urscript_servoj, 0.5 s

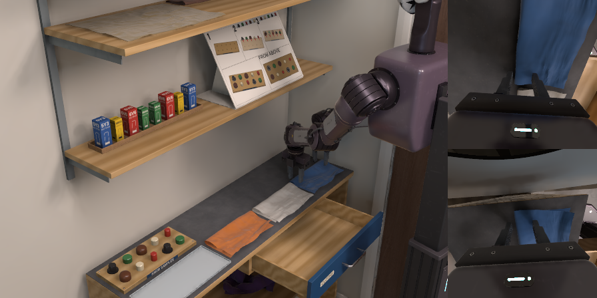R joints 31 -1 -7 43 7 -74 78, 591 -211 845, 2 -9 -100, -98 -20 0, 43. L joints 37 -11 -25 32 -25 -65 -28, 553 -20 845, 1 -7 -100, -98 -20 0, 41. Torso joints 916. Base. Camera -798 1399 1966, 71 -54 -45, -62 -79 -1
servoj([0.5450, -0.0159, -0.1286, 0.7565, 0.1249, -1.2862, 1.3679]) # right
rq_move(154) # right
servoj([0.6532, -0.1995, -0.4441, 0.5591, -0.4381, -1.1428, -0.4935]) # left
rq_move(161) # left
set_torso([0.916])
set_base([0.000, 0.000, 0.0000])

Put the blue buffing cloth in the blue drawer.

servoj([0.5607, -0.0199, -0.1242, 0.7014, 0.1220, -1.2466, 1.3698]) # right
servoj([0.6836, -0.2158, -0.4519, 0.4705, -0.4034, -1.0888, -0.5228]) # left
set_base([0.000, 0.000, 0.0001])
